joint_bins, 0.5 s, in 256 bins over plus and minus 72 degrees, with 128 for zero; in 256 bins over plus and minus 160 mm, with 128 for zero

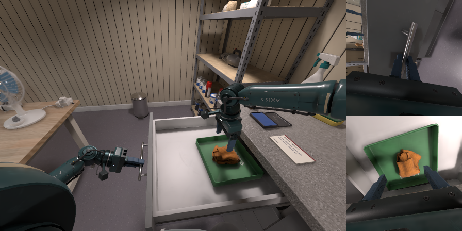R joints 107 7 -120 73 -71 73 -59, 534 -40 908, 6 -9 -99, 89 46 1, 90. L joints -21 47 8 104 -69 58 -172, 376 279 796, 42 -81 -42, -19 37 -91, 12. Torso joints 356. Base. Head 20 36. Camera 112 31 1300, 76 28 -59, 34 -94 0

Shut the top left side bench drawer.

130 128 129 130 129 129 129 209 129 128 127 128 127 127 129 0 128 128 128 128 128 128
